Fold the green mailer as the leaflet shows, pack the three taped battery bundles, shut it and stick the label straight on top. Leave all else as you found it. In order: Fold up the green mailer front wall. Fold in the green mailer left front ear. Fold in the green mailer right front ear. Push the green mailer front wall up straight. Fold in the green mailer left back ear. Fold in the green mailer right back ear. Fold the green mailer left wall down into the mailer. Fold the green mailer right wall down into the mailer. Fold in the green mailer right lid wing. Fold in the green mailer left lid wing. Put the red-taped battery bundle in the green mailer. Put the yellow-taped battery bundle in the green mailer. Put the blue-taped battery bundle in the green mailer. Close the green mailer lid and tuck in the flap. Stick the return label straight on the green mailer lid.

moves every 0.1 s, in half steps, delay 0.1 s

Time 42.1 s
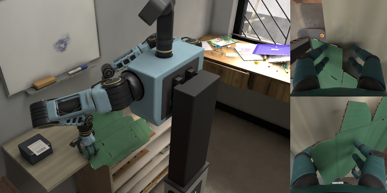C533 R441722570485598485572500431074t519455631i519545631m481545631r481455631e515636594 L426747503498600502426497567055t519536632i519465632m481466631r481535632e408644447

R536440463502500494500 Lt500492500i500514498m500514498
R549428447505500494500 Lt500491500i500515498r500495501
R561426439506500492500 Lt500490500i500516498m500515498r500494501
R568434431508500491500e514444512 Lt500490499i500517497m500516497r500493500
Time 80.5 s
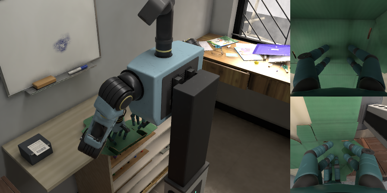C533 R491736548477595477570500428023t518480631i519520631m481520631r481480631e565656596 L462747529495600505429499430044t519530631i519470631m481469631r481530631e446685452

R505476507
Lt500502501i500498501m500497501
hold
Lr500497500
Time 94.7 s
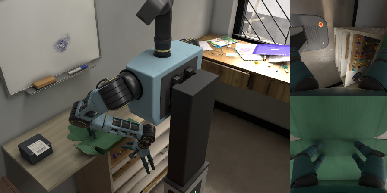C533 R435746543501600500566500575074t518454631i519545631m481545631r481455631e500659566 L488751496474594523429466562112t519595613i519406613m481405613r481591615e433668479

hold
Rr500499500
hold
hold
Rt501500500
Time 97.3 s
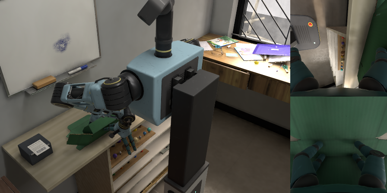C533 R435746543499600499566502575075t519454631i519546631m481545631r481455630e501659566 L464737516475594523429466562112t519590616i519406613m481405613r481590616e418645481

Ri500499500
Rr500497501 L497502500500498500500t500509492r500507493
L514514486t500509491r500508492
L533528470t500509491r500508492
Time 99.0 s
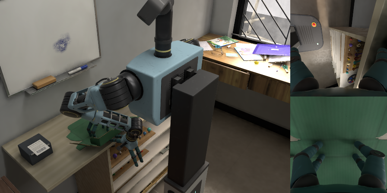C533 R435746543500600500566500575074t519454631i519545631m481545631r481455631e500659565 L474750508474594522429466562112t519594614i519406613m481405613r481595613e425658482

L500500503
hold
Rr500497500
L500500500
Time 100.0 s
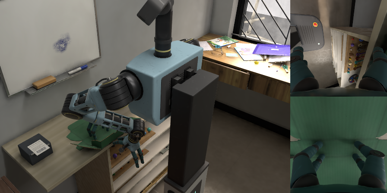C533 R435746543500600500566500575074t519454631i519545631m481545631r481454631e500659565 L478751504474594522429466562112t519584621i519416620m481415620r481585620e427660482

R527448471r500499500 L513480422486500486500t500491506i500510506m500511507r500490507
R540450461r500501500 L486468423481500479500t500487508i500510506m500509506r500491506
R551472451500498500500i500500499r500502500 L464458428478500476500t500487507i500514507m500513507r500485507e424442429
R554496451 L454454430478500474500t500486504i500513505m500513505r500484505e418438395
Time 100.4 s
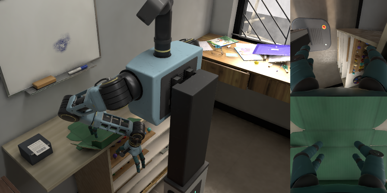C533 R439739539500600500566500575075t519454631i519545632m481546631r481453631e502657571 L479748492482597515427477564112t519572628i519427627m481426627r481575627e424660478

R546524460 L446454434478500476500t500488502i500512503m500513503r500486503e426440370
R533544473 L443454437480500478500t500487500i500511501m500510501r500489501e437438357
R520548485 L435458443486500483500t500488500i500513500m500513500r500487500e457438349
R511544493 L430462449490500487500t500488500i500512500m500513500r500487500e475440346
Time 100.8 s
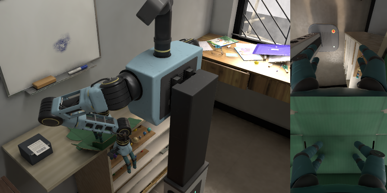C533 R446743532500600500565500576075t519454631i519545631m481546631r481454631e505659572 L471740481496600504425495566098t519556631i519441631m481440631r481558631e412650459

R504528498 L424466457t500488500i500512500m500513500r500487500e493444346
R503514500 L420466465t500488500i500512500m500513500r500487500e512450351
Rm500499500 L422460481t500488500i500512500m500513500r500487500e522456367
L423452498t500488500i500512500m500513500r500487500e527462390
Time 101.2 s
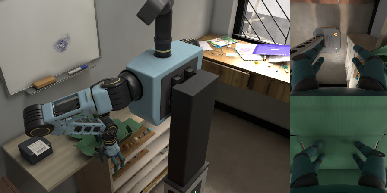C533 R446747532500600500565500576075t519454631i519546631m481546631r481455631e505661570 L458734474501600501425500566070t519541631i519455631m481455631r481544631e409640434

Rt499500500 L428446518t500495500i500512500m500512500r500489500e525472420
L431444533t500495500i500506500m500505500r500495500e517478452
Ri500499501 L435452547i500505500m500505500r500496500e504486485
Rm500498501 L434464557t500495499i500506499m500506499r500494499
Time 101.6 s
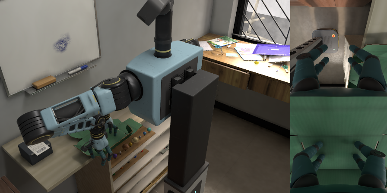C533 R446747532500600500565500576075t518454631i519546631m481546631r481455631e505661571 L446726476501600501425500566051t519533631i519466631m481466631r481533631e413634418

L433478564t500487497i500519496m500520496r500480496
Rt500501501 L432486569t500496499i500506499m500505499r500495499
Rm500497500 L433492571t500503501i500498501m500498501r500503501
L434494573
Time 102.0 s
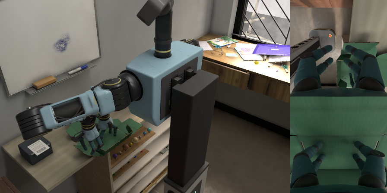C533 R446746532500600500565500576075t518454631i519546631m481546631r481455631e505661571 L435722486501600500425500566031t519524629i519477629m481478629r481522629e411633422

L433496571i500494501
L436496567
L455496548
Rt501501500 L477498528m500499500
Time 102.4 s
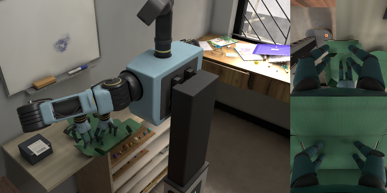C533 R446746532499600500565500576075t518454631i519546631m481546631r481455631e505661571 L424722498501600500425500566044t519530631i519470631m481471631r481530631e408633430

hold
Rm500497501
hold
hold
R506512502 L503500503e498494506
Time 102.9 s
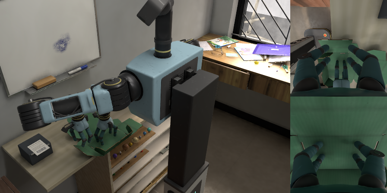C533 R446746532500600500565500576075t519454631i519546631m481546631r481455631e505661571 L422722500500600500425500566045t519531631i519470631m481470631r481530631e408633433

R509512505 L506500505 B500503500
R515512510 L511498509 B501506500
R520512514 L515498513 B501509500
R523512516 L520500517 B502512500
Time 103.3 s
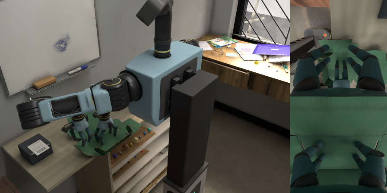C533 R446746532500600500565500576075t519454631i519546631m481546631r481455631e504661571 L422721500500600500425500566045t519531631i519470631m481470631r481530631e406632433

R526512522t500501500 L525500521 B502514500
R528512523m500496500 L525500523 B502514500
R528512523i500498500r500499500 L526500525 B502514500
R528512523i500497500 L528500523 B502514501
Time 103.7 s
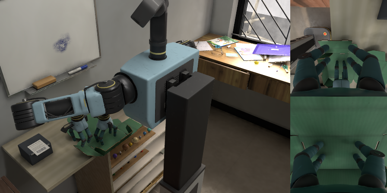C533 R446746532500600500565500576075t519456631i519547631m481547631r481456631e503660571 L422722499500600500425500566045t519531631i519470631m481470631r481530631e402633433

R525512521t500499500m500495500 L526500522 B501512501
R521512518i500496500m500494500r500498500 L521500518 B501510500
R518512513t500498500r500497500 L517500514 B501507500
Ri500495501 B501504500
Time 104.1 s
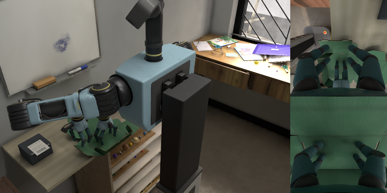C533 R446747532500600500565500576075t519456631i519547631m481546631r481456631e503660572 L422722499500600500425500566045t519531631i519470631m481470631r481530631e398635434

R507510504m500494501
hold
Rt500499500r500498500
hold
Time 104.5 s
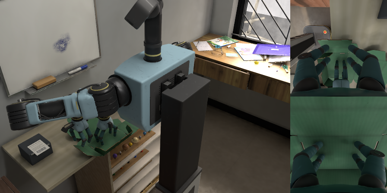C533 R446747532500600500565500576075t519454631i519545631m481545631r481454631e503660572 L422722500500600500425500566045t519531631i519470631m481470631r481530631e397635435

hold
R500500500500500500500r500499501 L501534511
L500568518
Ri500497500m500497501 L495582512
Rt500501500r500499500 L488576495
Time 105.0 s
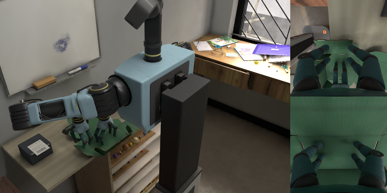C533 R446746532500600500565499576073t519454631i519544632m481542631r481454631e503660572 L422728502500600500425500566045t519531631i519470631m481470631r481530631e397637437

Ri500499500m500500501 L483566480
Ri500501500m500501500 L481562473
Ri500503500r500501500 L481558473
Rm500502500 L481554476
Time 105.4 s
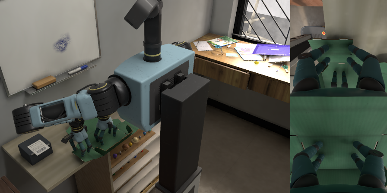C533 R446746532501600501565499576072t519454631i519543631m481542632r481453631e503659572 L419739499501600500425500566045t519531631i519470631m481470631r481530631e398642438

Rm500502500 L488548483
R504496501m500502500r500501500 L493540489e505514509
R504472501m500503499 L499526494
R504448501
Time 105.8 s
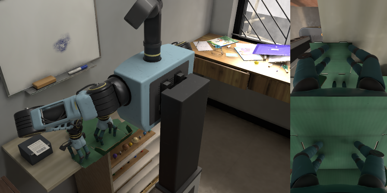C533 R446746532500600500565499576074t519455631i519545631m481544632r481454631e503659572 L417746497500600501425500566045t519530631i519469631m481470631r481530631e399646438

R502450501
hold
Li500500501
R498496499
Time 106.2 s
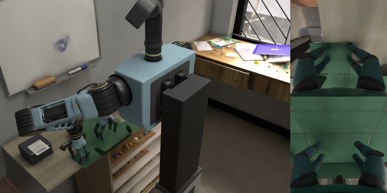C533 R447739532500600500565500576074t519455631i519545631m481546631r481454631e503656575 L417746497500600501425500566045t519531631i519470631m481470631r481530631e399645438

hold
Lr500501500
hold
R499494502t500506500i500496500m500494500r500505500
R493468515500508500500
R488440529498516499500 Li500500501m500499501
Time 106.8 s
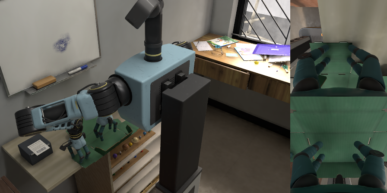C533 R446739532500600500565500576073t519455631i519545631m481545631r481455631e503656575 L417746497500600500425500566045t519530631i519470631m481470631r481530631e399645438

R488438545496528499500t500505500i500496500m500495500r500505500 Lt500500501
R493452552494538498500i500496500m500495500r500505500
R497470557494544498500i500496500 Lr500501501
R499480557495548496500t500502500m500497500 Li500500501
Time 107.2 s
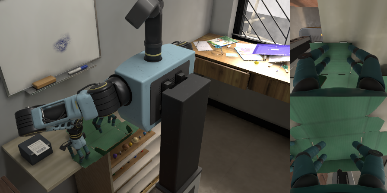C533 R445730538500600499575501567061t519462631i519540631m481539631r481461631e505652579 L417746497500600500425500566045t519530631i519469631m481470631r481530631e399645438

R501486555495548496500t500506499i500491499m500491499r500509499
R501488555495548496500t500501500i500498500m500499500r500501500 Lr500499500
R501488555494548498500t500499500m500501500
R502488557494548498500i500502500
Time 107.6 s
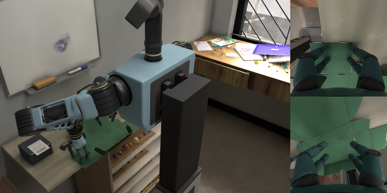C533 R445727547501600495590501544051t519467630i519534631m481533630r481467631e510651582 L417746497500600500425500566045t519530631i519469631m481470631r481531631e399645438

R502488557494548498500
R501490555495548496500
R498490556495546496500 Lt500501500
R496492554494546498500
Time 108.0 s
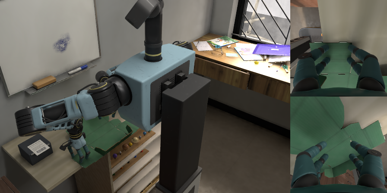C533 R445725557501600491598501518056t519464631i519536631m481536631r481464631e514650585 L417746497500600500425500566045t519530631i519469631m481469631r481531631e399645438

R495496556494546498500
R494500555494548498500
R489502554494548498500
R485506552495548496500 Lt500501500i500501501
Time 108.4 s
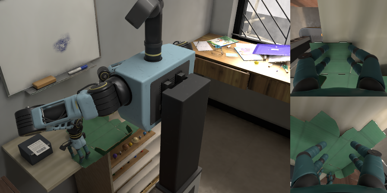C533 R444724566500599488600499491056t519464631i519536631m481536631r481464631e517650587 L417746497500600500425500566045t519530631i519469631m481470631r481531631e399645438

R483508551495548496500
R480512551495548496500
R480512551496548499500 Lr500499499
R479512550496548499500
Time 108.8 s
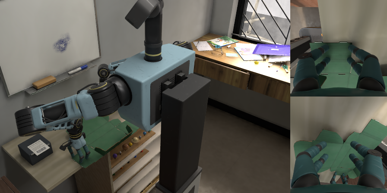C533 R442726574498599485593496465056t519464631i519536631m481536631r481464631e516651586 L417746497500600500425500566045t519530631i519470631m481470631r481531631e399645438

R482512550496546499500 Lr500498499
R482512547496544499500 Lr500499500
R487508534497532497500 Lr500500501
Lr500501501
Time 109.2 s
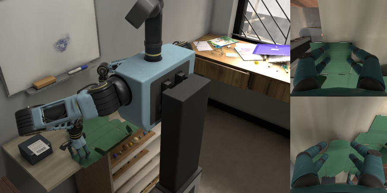C533 R439728583495598482581494441056t519464631i519536631m481536631r481464631e514652585 L417746497500600500425500566045t519531631i519470631m481470631r481530630e399645438

hold
R497500500502502501500 Li500500501m500499500
Li500500501
Li500499500
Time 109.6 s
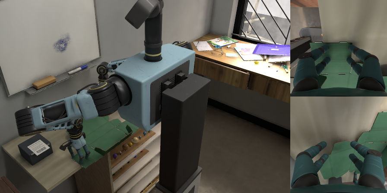C533 R438728585494598482576493435056t519464631i519536631m481536631r481464631e513652584 L417746497500600500425500566045t519531631i519470631m481470631r481530631e399645438

Li500499500
Li500499500
R501502498 Li500500501
R500520497 Lr500502501
R498540496 Li500500501
